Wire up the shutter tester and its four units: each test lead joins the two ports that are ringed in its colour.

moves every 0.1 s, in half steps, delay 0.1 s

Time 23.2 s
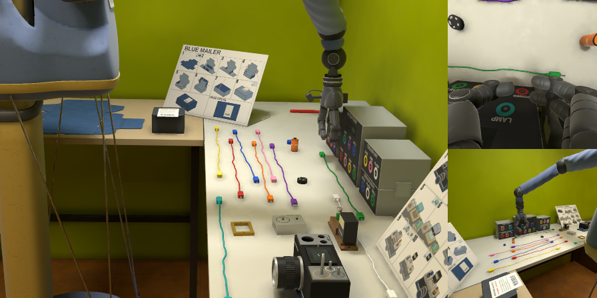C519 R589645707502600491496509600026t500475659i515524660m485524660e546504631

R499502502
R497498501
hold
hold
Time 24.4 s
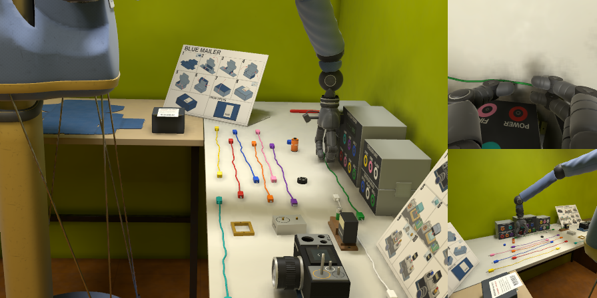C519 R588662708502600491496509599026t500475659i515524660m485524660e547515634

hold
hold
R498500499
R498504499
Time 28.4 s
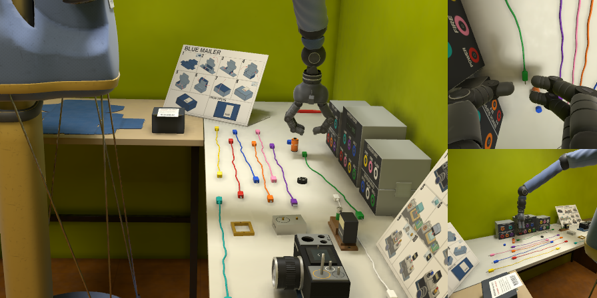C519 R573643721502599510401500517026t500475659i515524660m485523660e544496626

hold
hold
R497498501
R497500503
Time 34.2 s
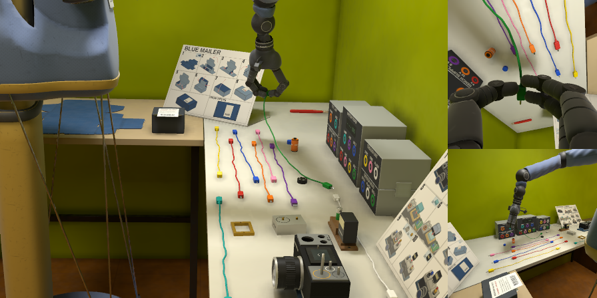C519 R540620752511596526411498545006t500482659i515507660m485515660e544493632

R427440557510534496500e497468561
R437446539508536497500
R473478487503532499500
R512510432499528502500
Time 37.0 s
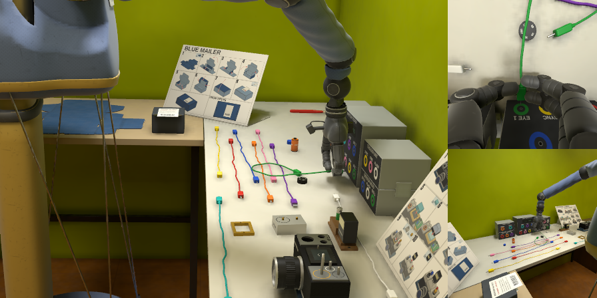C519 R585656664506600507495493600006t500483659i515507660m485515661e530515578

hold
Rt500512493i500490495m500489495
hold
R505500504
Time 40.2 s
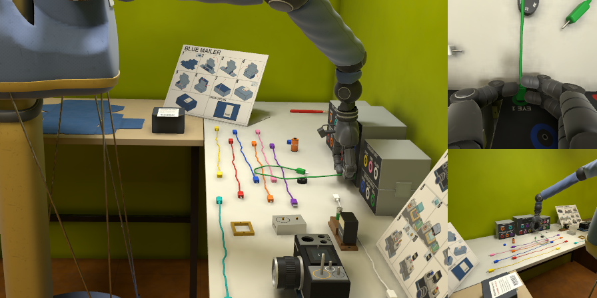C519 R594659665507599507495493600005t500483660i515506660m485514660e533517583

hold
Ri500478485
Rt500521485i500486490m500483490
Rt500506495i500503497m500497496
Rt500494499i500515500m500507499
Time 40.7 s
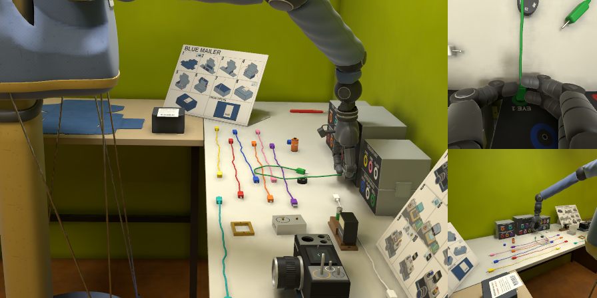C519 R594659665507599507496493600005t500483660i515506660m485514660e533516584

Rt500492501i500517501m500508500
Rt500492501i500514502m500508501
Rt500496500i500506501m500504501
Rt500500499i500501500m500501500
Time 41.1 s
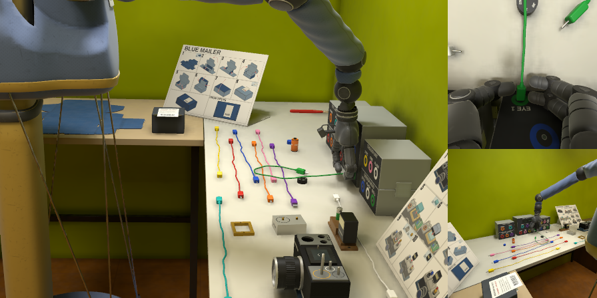C519 R594659665507599507496493600023t500476660i515522660m485522660e533516584

hold
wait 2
R496480500t500499500i500501500
R487460499
R460444499
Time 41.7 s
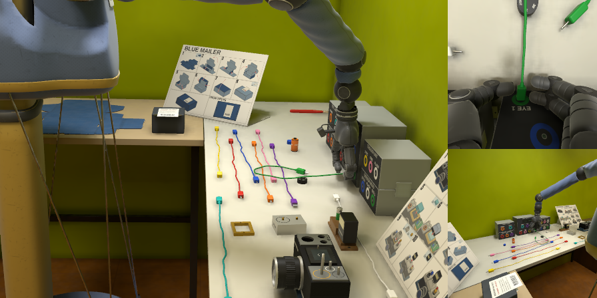C519 R594657665507599507496493600025t500476658i515523660m485523660e532516583

R430436502500502500500
R406436518498514499500e481470471
R396446540496528500500e497476497
R410462563494542500500e518490535
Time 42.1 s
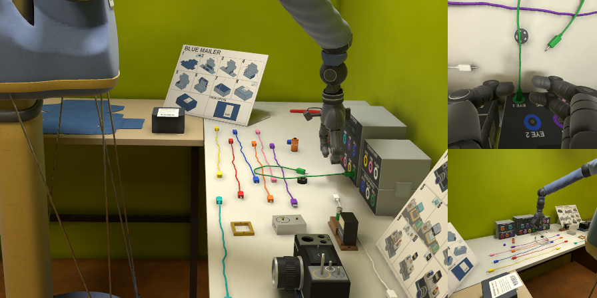C519 R583646665508599507498493600026t500475658i515524660m485523660e528509575

R433478576494552500500e534498561
R449498572494556500500e539508576
R464508559494552500500
R474524533493540501500
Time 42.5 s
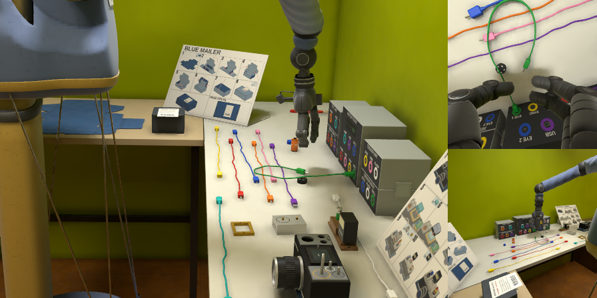C519 R566639678511599500531496595026t500475658i515524660m485523660e534507586

R488522514496528500500
R494516504500514500500
R497502503500504500500
hold
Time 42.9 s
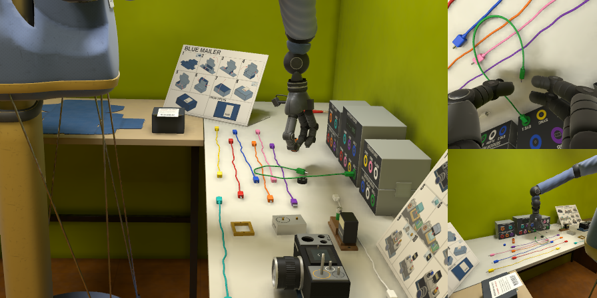C519 R562645684510599494556500583026t500475658i515524660m485523660e537511594

hold
R497512503
R497530501
R497550501500498500500
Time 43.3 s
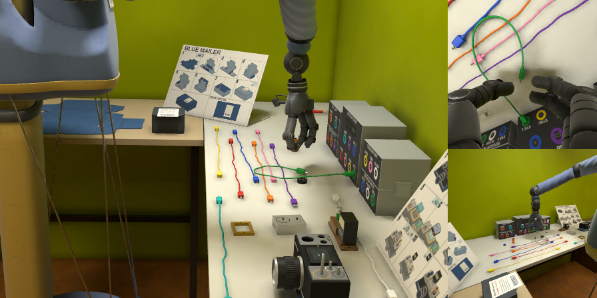C519 R562646685510599493556500583026t500475658i515524660m485523660e538512595

R497562501e505538509
R495562502500498500500e504538510
R497552501e502534505
R497538503
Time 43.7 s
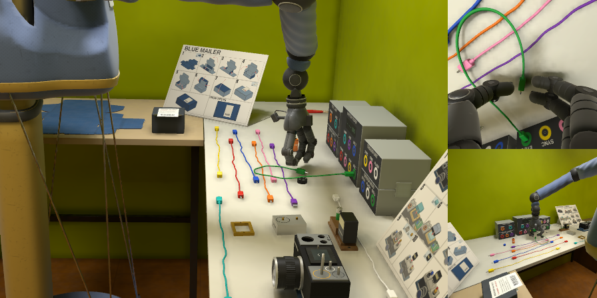C519 R562659685509599493555501583026t500475658i515524660m485523660e539520598

R497522501
R497512501
Ri500500501
Ri500500502
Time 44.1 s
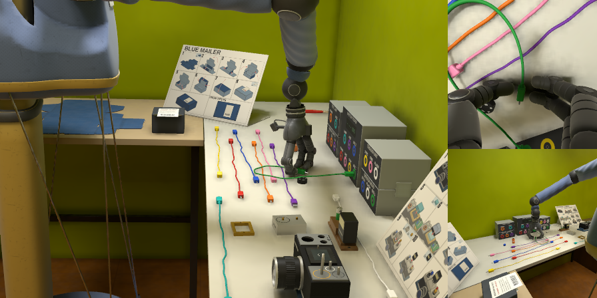C519 R562665685509599493555500584026t500475658i515523659m485523660e539524599

hold
Rt500504500i500498502m500496500
R498500499t500505500i500497502m500495500
R500500500i500497502m500495500
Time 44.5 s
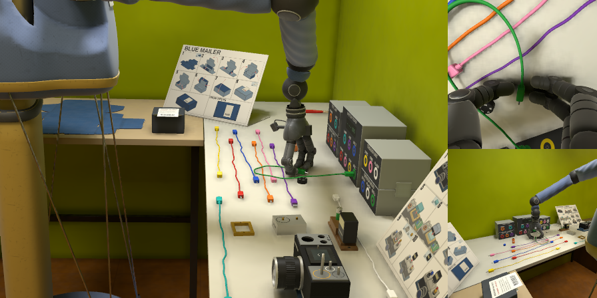C519 R562665685509599494555500583022t500477658i515522658m485521660e539524599

Rt500503501i500497502m500495500
Rt500503500i500497502m500495500
Rt500503500i500497502m500495500
Rt500503500i500497501m500495500
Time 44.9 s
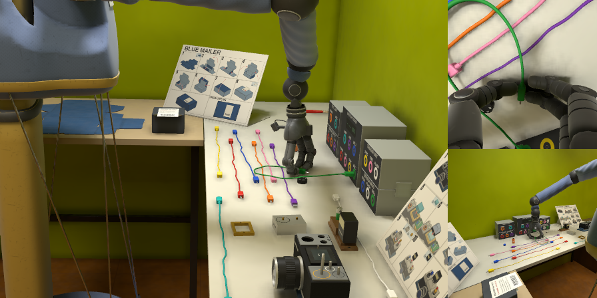C519 R562665685509599494555500583013t500481659i515517659m485515660e539524599

Rt500499500i500497501m500499500
Ri500497501
Ri500497501
Ri500497502
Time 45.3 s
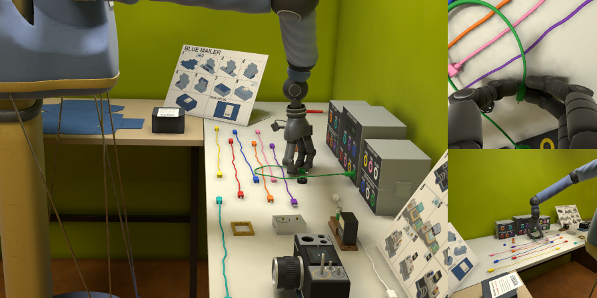C519 R562665685509599494555500583010t500481658i515513658m485514661e539524599

Ri500497502
Ri500497502
Ri500496501
Ri500496501
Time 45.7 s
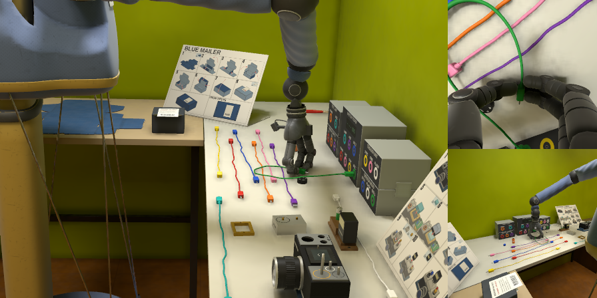C519 R562665685509599494555500583009t500480658i515510659m485514660e539524599

Rt500504499i500499500m500497499
Rt500510496i500496498m500493496
Rt500515493i500492496m500488494
Rt500515492i500490495m500487493
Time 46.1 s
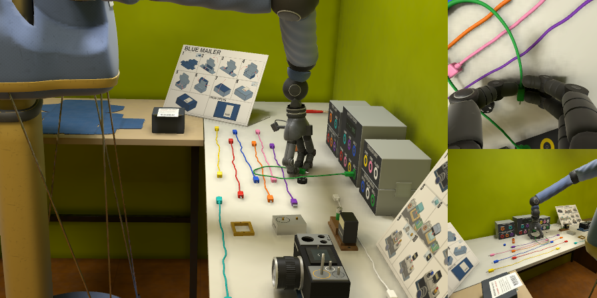C519 R562665685509599494555500583006t500483658i515509659m485513660e539524599

hold
Rt500514492i500489495
R496492499
R496482499
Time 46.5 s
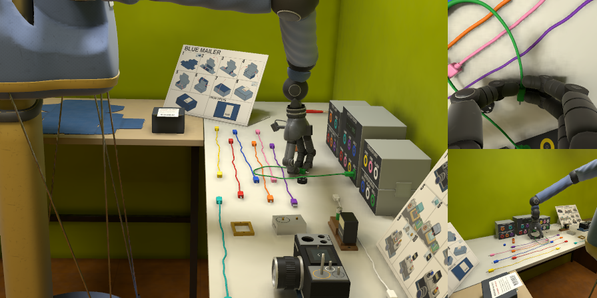C519 R562665685509599494555500583005t500484658i515509659m485513660e539524599

R499462497501498498500t500513493i500490495m500488494
R500440489501496498500t500510495i500492497m500490496e493462475
R502426468500492500500i500492496
R503418443502484501500t500511494
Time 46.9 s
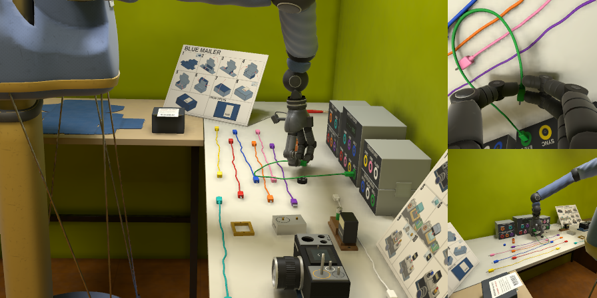C519 R562656683510599495553499585005t500483658i515509660m485513660e538519596

R506422421502480501500t500513493i500491495m500489494
R510434405502478501500t500514492i500489494m500488493e445460400
R512454395502478501500t500515491i500488494m500486493e438472397
R513472387502476501500e431488397
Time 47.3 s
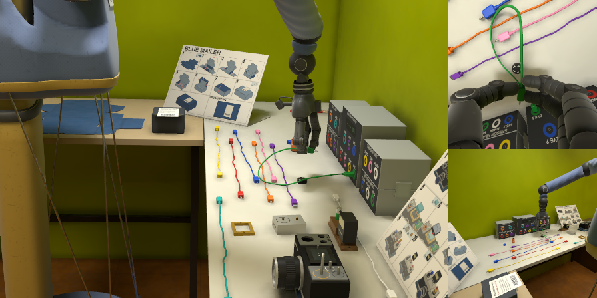C519 R564640664511599498539497592004t500484659i515509660m485513661e528508576

R512486380502476501500e423500396
R513492376502478501500t500516491e422504404
R515498377502478501500e423508413
R516500379500478500500e427510423
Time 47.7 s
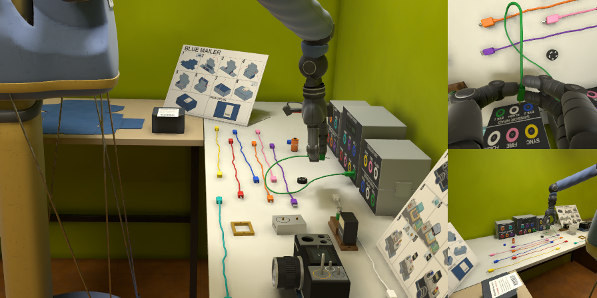C519 R568638637510599502522496597004t500484659i515508660m485512661e512507553

R524516393500476500500e446516446
R535536417502476501500e471518471
R542552450502478501500e499534497
R544560481500482500500e518548514
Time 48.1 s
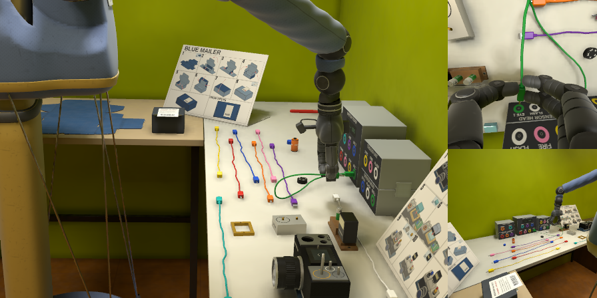C519 R573643617509599505506494600004t500484659i515508660m485512661e500509541

R546558499500486500500
R545548505501490498500
R541532506501494498500
R533518503
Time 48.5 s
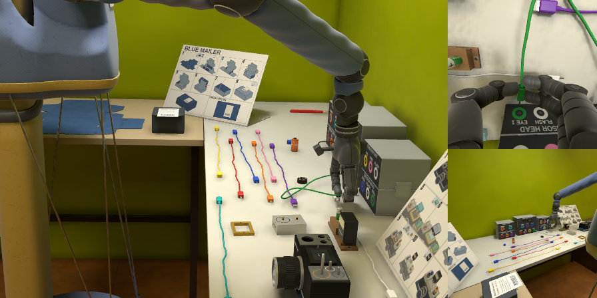C519 R585657615507599507494493600004t500484659i515508660m485512661e505517546

R523506503
Rt500512493i500491495m500489494
Ri500491496
hold
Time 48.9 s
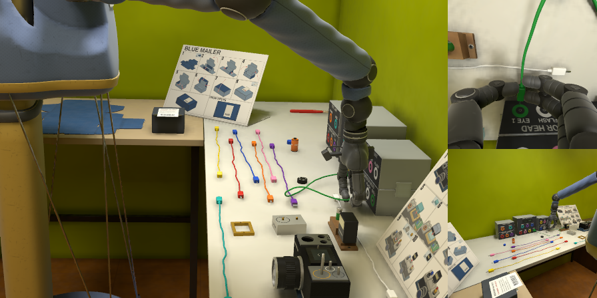C519 R589659615507599508494493600004t500484659i515508660m485512661e509519549

hold
hold
hold
R507498503
R516500504
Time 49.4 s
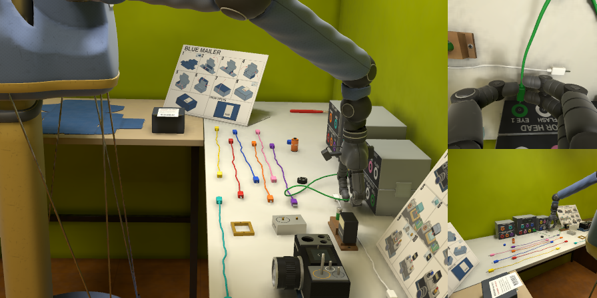C519 R590659615507599508494493600004t500484659i515509660m485512661e509519549

R516500504
R512500503
R508500501
R506498500
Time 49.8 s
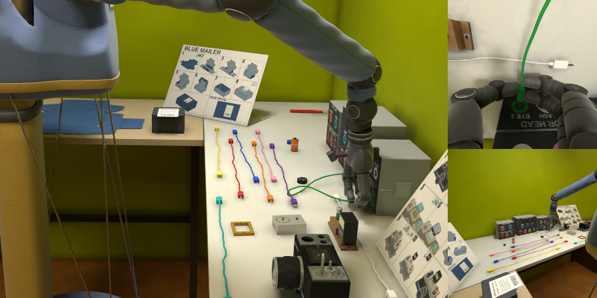C519 R593660615507599508494493600004t500484659i515509660m485512661e511519552

R510496502i500491495
R516496502t500514492i500489494m500487493
Rt500515491i500488493m500486493
R506498502t500516491
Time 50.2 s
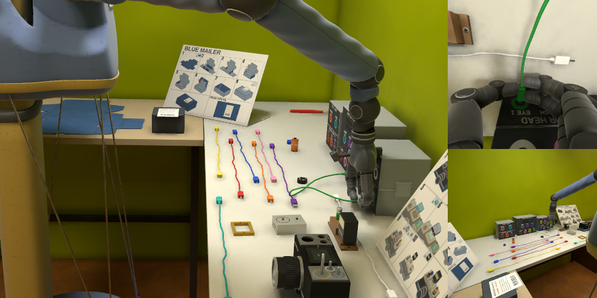C519 R595660616507599508494493600004t500484659i515508660m485513661e512520553

hold
hold
R510498502t500519488i500486491m500483490e514498514
R516498502t500526481i500479486m500477485
R523496503t500527480i500478485m500476485
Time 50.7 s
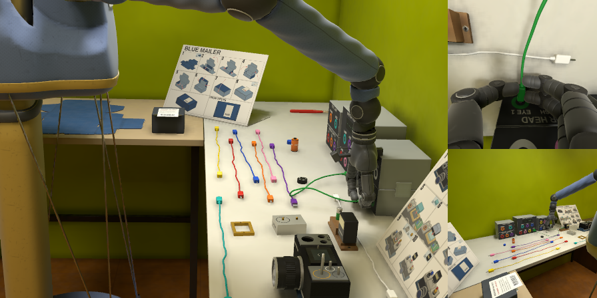C519 R596660615507599508494493600004t500484659i515508660m485513660e513519554

R525498503m500476485
hold
hold
R508498501
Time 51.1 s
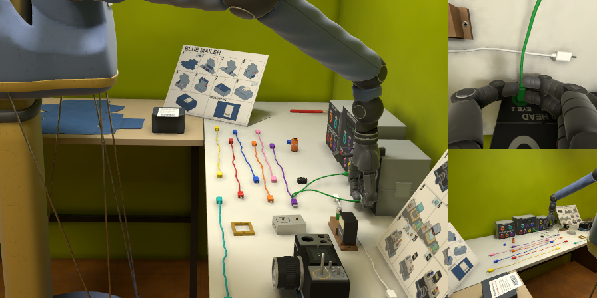C519 R597660615507599507494493600003t500484659i515508659m485513660e514519555

R497498501
R495498502
hold
hold
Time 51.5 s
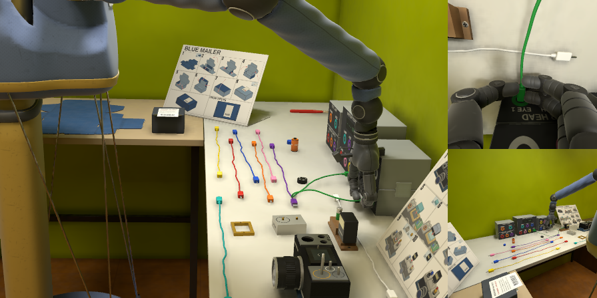C519 R597660615508599508494493600003t500484659i515508659m485512660e513519554

Rt500525482i500482488m500479487
R499498504t500513491i500494495m500491493
Rt500497499i500509500m500505499
Rt500492501i500514501m500510500
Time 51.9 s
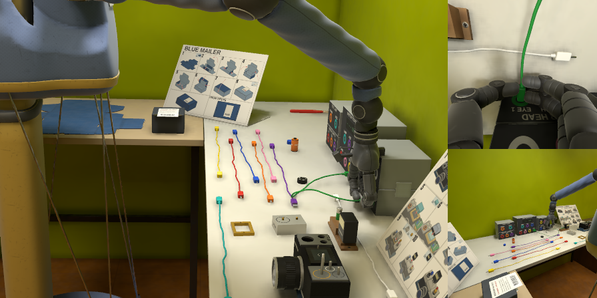C519 R597660615507599508494493600004t500484658i515509659m485513660e513519554

Rt500491501i500515501m500510500
Rt500492501i500510501m500509501
Rt500498500i500503501m500506501
hold
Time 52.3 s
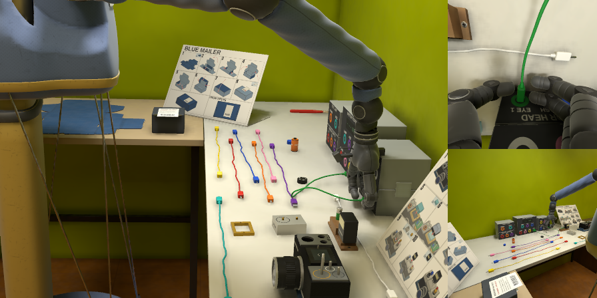C519 R597660616507599508494493600026t500475659i515524660m485524660e513519554

Ri500499500
Rm500499500
Rm500497500
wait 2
R496478500t500499500i500501500
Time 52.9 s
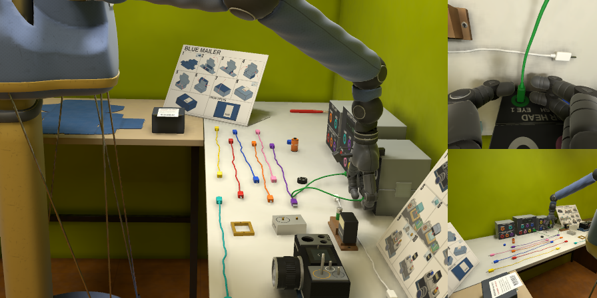C519 R597660616507599508494493600025t500476659i515523660m485523660e513519554

R490458498
R464438498m500501500
R438428499498498499500
R424428506498486499500e458468459
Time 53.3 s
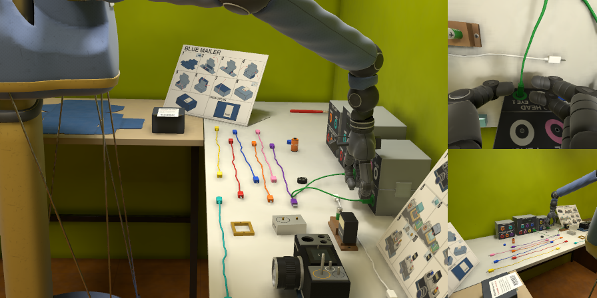C519 R594652615508599508494493600026t500475659i515524660m485523660e509516550

R427436516498472499500
R451456526497458501500
R478478532497448501500
R497492535497444501500
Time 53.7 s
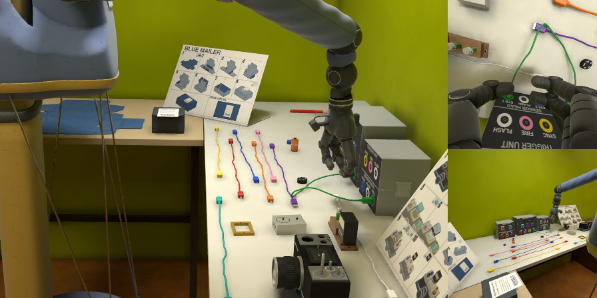C519 R579639619508599508470495595027t500475659i515524660m485524660e501510543

R501498535496444499500e526488526
R503500531497446497500e524488525
R502500527499446497500e519494518
R501504524499446497500e520500521
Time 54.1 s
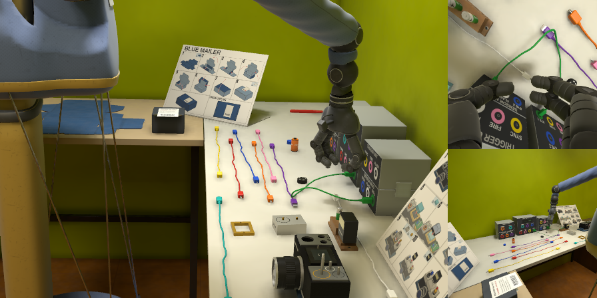C519 R580639626505600508433497574027t500475659i515524660m485524660e506507547

R503510520500446496500e517500517
R502516516500446496500e514502514
R500516511500450496500e515504517
R498516506501460498500e508508507
